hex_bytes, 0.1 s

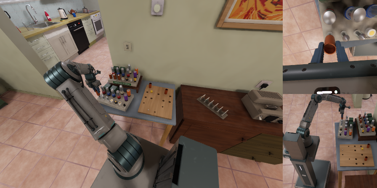R -387 633 626, 0 100 1, 94 0 -35, 27. Base. Head -67 47. Camera 772, 0 73 68, 100 0 0

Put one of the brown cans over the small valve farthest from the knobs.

7F9803877800800800FFF800800800800800
